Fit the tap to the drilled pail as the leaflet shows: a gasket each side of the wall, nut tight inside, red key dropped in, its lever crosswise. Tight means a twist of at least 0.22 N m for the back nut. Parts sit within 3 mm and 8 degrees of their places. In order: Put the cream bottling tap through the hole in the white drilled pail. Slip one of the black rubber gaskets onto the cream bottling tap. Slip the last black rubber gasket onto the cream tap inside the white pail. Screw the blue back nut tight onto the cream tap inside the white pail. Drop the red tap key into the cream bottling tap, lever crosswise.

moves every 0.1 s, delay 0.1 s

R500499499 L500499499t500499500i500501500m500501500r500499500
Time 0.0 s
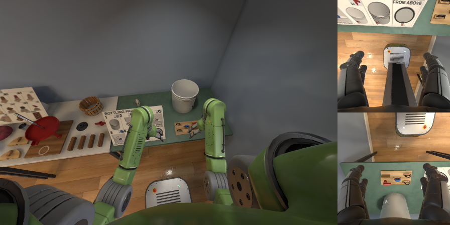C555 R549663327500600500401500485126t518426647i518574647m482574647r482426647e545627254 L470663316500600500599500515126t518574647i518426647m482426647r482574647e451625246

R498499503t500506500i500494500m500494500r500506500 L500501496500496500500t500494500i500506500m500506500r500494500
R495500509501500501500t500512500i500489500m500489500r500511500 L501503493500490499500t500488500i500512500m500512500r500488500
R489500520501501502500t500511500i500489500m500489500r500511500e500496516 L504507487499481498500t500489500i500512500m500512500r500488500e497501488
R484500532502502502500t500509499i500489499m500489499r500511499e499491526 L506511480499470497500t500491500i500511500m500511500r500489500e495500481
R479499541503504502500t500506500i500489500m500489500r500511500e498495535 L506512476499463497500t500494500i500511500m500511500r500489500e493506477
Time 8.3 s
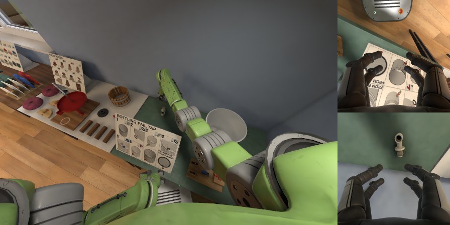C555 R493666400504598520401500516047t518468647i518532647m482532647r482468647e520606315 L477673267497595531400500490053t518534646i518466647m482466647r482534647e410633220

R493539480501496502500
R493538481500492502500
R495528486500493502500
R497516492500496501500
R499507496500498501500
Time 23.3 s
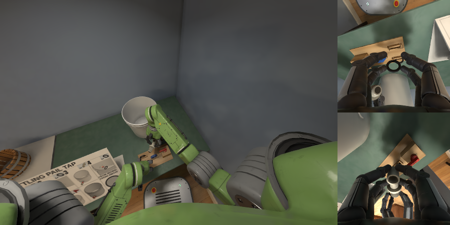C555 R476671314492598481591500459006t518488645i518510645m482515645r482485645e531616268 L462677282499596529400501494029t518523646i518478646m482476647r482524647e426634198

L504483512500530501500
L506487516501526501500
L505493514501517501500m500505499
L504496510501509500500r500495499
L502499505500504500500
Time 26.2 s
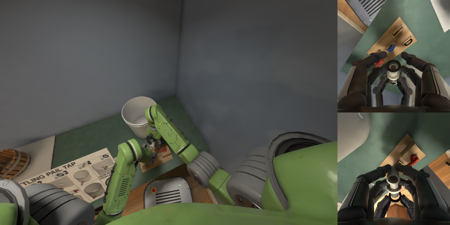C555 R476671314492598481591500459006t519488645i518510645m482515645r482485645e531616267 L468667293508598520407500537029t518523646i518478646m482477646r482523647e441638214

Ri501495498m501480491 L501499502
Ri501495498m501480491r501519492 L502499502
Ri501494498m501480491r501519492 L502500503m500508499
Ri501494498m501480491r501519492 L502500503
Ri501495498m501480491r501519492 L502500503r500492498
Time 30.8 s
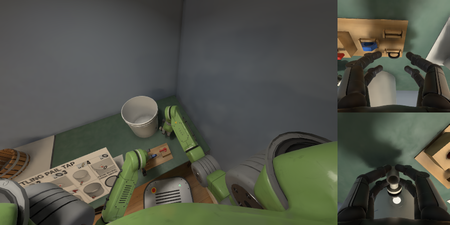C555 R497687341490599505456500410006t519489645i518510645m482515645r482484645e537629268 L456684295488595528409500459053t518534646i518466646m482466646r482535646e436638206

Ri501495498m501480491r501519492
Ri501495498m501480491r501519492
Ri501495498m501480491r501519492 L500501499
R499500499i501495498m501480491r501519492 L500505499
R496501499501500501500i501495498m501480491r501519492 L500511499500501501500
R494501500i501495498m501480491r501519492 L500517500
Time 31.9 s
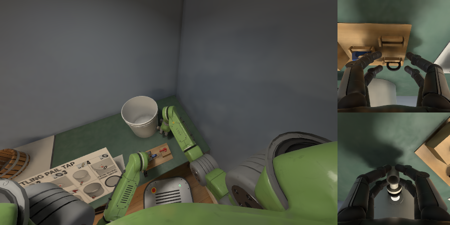C555 R492688342488599507456501410006t519489645i518510645m482515645r482484645e536629269 L456695295487595528408499460053t518534646i518466646m482466646r482535646e436639205

R492499502504500498500i501495498m501480491r501519492
R492499503506500498500i501495498m501480491r501519492
R491499503507500498500i501495498m501480491r502519492
R491499503507500497500i501495498m501480491r502519491
R492499502507501497500i501495498m501480491r502519491
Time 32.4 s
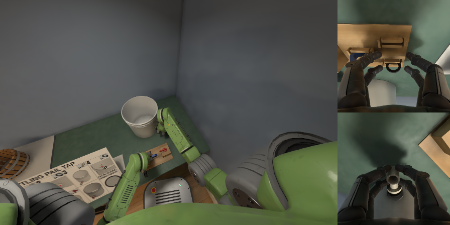C555 R488688344493598517457512411006t519489645i518510645m482515645r482484645e534630269 L456696295487595528408500460053t518534646i518466646m482466646r482535646e436639205

R493499502506501497500i501495498m501480491r502519492
R495500501505500498500i501495498m501480491r502519492
R497500500i501495498m501480491r502519492
Ri501495498m501480491r502519492
Ri501495498m501480491r502519492
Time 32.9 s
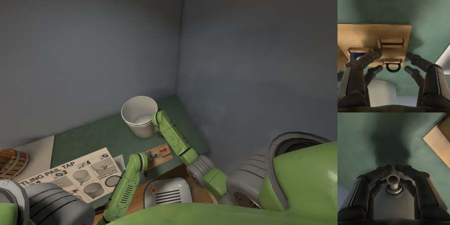C555 R485688345497597525457521412006t519489645i518510645m482515645r482485645e533631268 L456696295487595528408500460053t518534646i518466646m482466646r482535646e436639205

Ri501495498m501480491r502519492
Ri501495498m501480491r502519492
Rt499504498i501495498m501480491r502519492 Lt500495500i500505500m500505500r500495500
Ri501495498m501480491r502519492 Lt500490500i500510500m500510500r500490500
Ri501495498m502480491r502519492 Lt500498500i500503500m500503500r500497500
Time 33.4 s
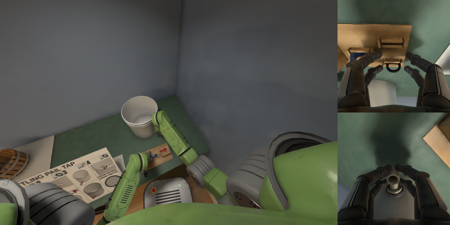C555 R485688345496597525457521412005t518489645i518510645m482515645r482485645e533631268 L456696295487595528408500460048t518532646i518468646m482468646r482533646e436639205

Ri501495498m502480491r502519492 Lt500494499i500509498m500509498r500491498
Ri501495498m501480491r502519492 Lt500497500i500503500m500503500r500497500
Ri501495498m501480491r502519492 Li500504500m500504500r500496500
Ri501495498m501480491r502519492 Lt500500501i500500501m500500501r500501501
Ri501495498m501480491r502519492 Lt500497499i500507499m500507499r500493499
Ri501495498m501480491r502519492 Lt500492497i500513496m500514496r500486496
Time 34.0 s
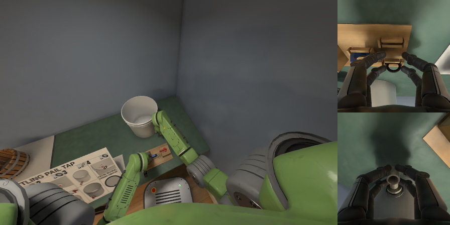C555 R485688345496597525457521412005t518489645i518510645m482515645r482485645e533631268 L456696295487595528408500460033t518525646i518475646m482475646r482525646e436639205

Ri501495498m501480491r502519492 Lt500489496i500516494m500517494r500483494
Ri501495498m501480491r502519492 Li500511496r500485495
Ri501495498m501480491r502519492 Lt500505503i500491504m500500501r500500501
Ri501495498m501480491r502519492 Li500487505
Ri501495498m501480491r502519492 L500499499m500499501
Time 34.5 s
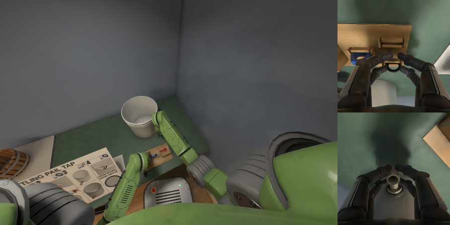C555 R485688345496597525457521412005t518489645i518510645m482515645r482485645e533631268 L456696295487595528408500460011t518516644i518489642m482477646r482523646e436639205

Ri501495498m501480491r502519492 L500494499r500499501
Ri501495498m501480491r502519492 L501488499m500501500
Ri501495498m501480491r502519492 L501481500500501500500m500502500
Ri501495498m501480491r502519492 L500475502500503500500m500501500
Ri501495498m501480491r502519492 L500471504500507500500r500500499
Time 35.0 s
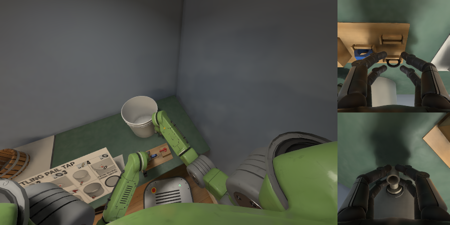C555 R485688345496597524457521412005t518489645i518510645m482515645r482485645e533630268 L456691295488595529408500461029t518523647i518477646m482476647r482523647e436638205

Ri501495498m501480491r502519492 L500467508499515499500
Ri501495498m501480491r502519492 L500464512498522499500
Ri501495498m501480491r502519492 L499462516498527500500
R500499500i501495498m501480491r502519492 L499461519498530501500
Ri501495498m501480491r502519492 L498461520499531502500
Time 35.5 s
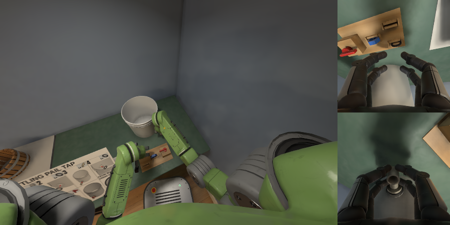C555 R485688345496597525457521412005t518489645i518510645m482515645r482485645e533631268 L456672300498596529400501492029t518523647i518477646m482477647r482523646e443638211

Ri501495498m501480491r502519492 L498460520500531503500
Ri501495498m501480491r502519492 L497458521502530505500
Ri501495498m501480491r502519492 L496456523505530506500
Ri501495498m501480491r502519492 L495455525507529506500
Ri501495498m501480491r502519492 L495459527507529505500
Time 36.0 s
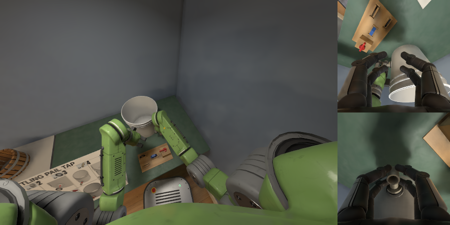C555 R485688345496597524457521412005t518489645i518510645m482515645r482485645e533630268 L454650312509595529413493548029t518523647i518477646m482477647r482523646e448631229

Ri501495498m501480491r502519492 L496465530506530504500
Ri501495498m501480491r502519492 L497473532505530503500
Ri501495498m501480491r502519492 L498482532502528502500
Ri501495498m501480491r502519492 L499490530499526501500
Ri501495498m501480491r502519492 L500496528498525501500
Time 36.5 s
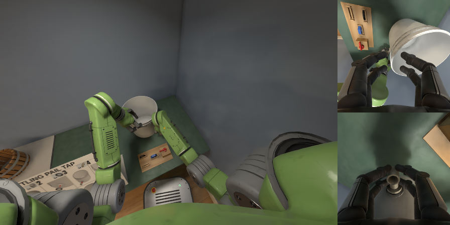C555 R485688345496597525457521412005t518489645i518510645m482515645r482485645e533630268 L452633329519594528452484586029t518523647i518477646m482477647r482523646e447618249

Ri501495498m501480491r502519492 L500500527497524502500
Ri501495498m501480491r502519492 L501502527497523503500
Ri501495498m501480491r502519492 L502505526497523504500
Ri501495498m501480491r502519492 L503508526496523504500
Ri501495498m501480491r502519492 L503513526496523504500
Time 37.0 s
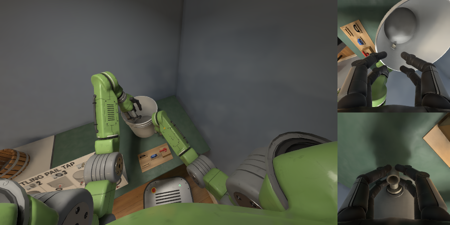C555 R485688345497597525457521412005t518489645i518510645m482515645r482485645e533630267 L453633344525596510496491599029t518523647i518477646m482477647r482523646e445605268

Ri501495498m501480491r501519492 L503521526497523505500
Ri501495498m501480491r501519492 L503530523498521505500
Ri501495498m501480491r501519492 L504540517499516504500
Ri501495498m501480491r501519492 L504549511499511502500
Ri501495498m501480491r501519492 L504553504500505499500
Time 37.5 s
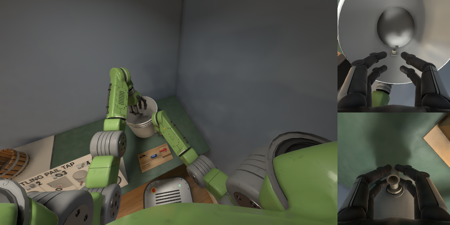C555 R485688345496597525457521412005t518489645i518510645m482515645r482485645e533630267 L454647356519598493536500593029t518523647i518477646m482477647r482523646e446601285

Ri501495498m501480491r501519492 L505553499500502498500
Ri501495498m501480491r501519492 L506551497500500497500
Ri501495498m501480491r501519492 L508546496500499496500
Ri501495498m501480491r501519492 L510540495499499495500
Ri501495498m501480491r501519492 L510531496499500496500
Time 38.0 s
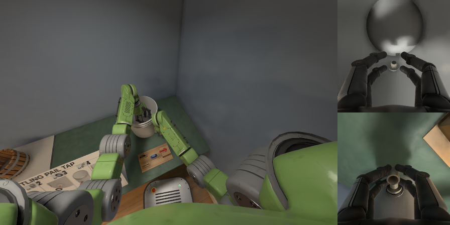C555 R485688345496597525457521412005t518489645i518510645m482515645r482485645e533630267 L457675357523597489541501591029t518523647i518477646m482477647r482523646e446613286

Ri501495498m501480491r501519492 L507519496500500497500
Ri501495498m501480491r501519492 L505510497
Ri501495498m501480491r501519492 L503504498500499499500
Ri501495498m501480491r501519492
Ri501495498m501480491r501519492 L500500499
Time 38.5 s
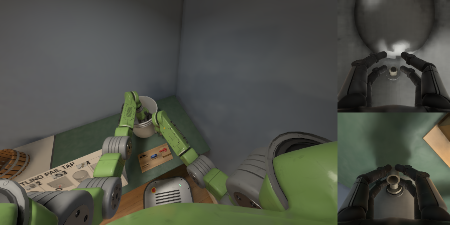C555 R485688345496597525457521412005t518489645i518510645m482515645r482485645e533630267 L460684355528595487541500591029t518523647i518477646m482477647r482523646e446617286

Ri501495498m501480491r501519492
Ri501495498m501480491r501519492
Ri501495498m501480491r501519492
Ri501495498m501480491r501519492 L499496500t500505500i500495500m500495500r500504500
Ri501495498m501480491r501519492 L497491500501500501500t500511500i500490500m500490500r500510500
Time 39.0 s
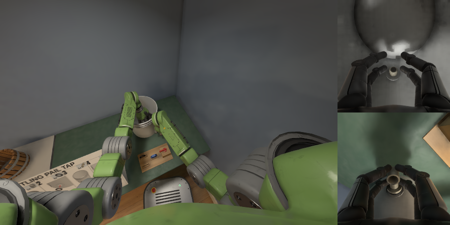C555 R485688345496597524457521412005t518489645i518510645m482515645r482485645e533630267 L460684355528595487540500592029t518523647i518477646m482477647r482523646e446617286

Ri501495498m501480491r501519492 L494481501502500502500t500511500i500489500m500489500r500511500
Ri501495498m501480491r501519492 L491468502502500504500
Ri501495498m501480491r501519492 L491457503502500505500
Ri501495498m501480491r501519492 L492451502501500505500
Ri501495498m501480491r501519492 L493447501501499505500
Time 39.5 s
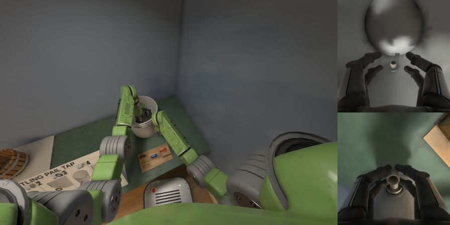C555 R485688345496597524457521412005t518489645i518510645m482515645r482485645e533630267 L456671357523597491540499592052t518534647i518466646m482466647r482534646e446613285

Ri501495498m501480491r501519492 L494444499501497504500
Ri501495498m501480491r501519492 L493445495501490502500
Ri501495498m501480491r501519492 L491449491501480499500
Ri501495498m501480491r501519492e500500502 L490457486501471496500e493483483
Ri501495498m501480491r501519492 L489468482501464495500
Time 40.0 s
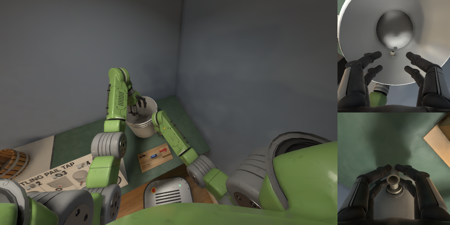C555 R485688345496597524457520412005t518489645i518510645m482515645r482485645e533630267 L452642356519598498524497597053t518534647i518466646m482465647r482535646e445601283

Ri501495498m501480491r501519492 L489479479501461495500
Ri501495498m501480491r501519492 L490488477502462496500
Ri501495498m501480491r501519492 L492494476502464497500
Ri501495498m501480491r501519492 L494498475502465497500
Ri501495498m501480491r501519492 L495502473502466498500
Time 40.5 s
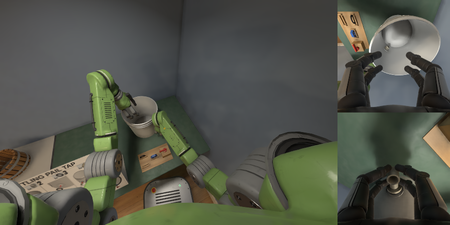C555 R485689345496597524457521412005t518489645i518510645m482515645r482485645e533631267 L446632346522596519456493589053t518534647i518466646m482465647r482535646e443608267

Ri501495498m501480491r501519492 L497506469501468499500
Ri501495498m501480491r501519492 L500511465500470499500e508516461
Ri501495498m501480491r501519492 L503517461499472499500e508512455
Ri501495498m501480491r501519492e500497500 L506522458498474499500e507512454
Ri501495498m501480491r501519492 L508527457497476499500
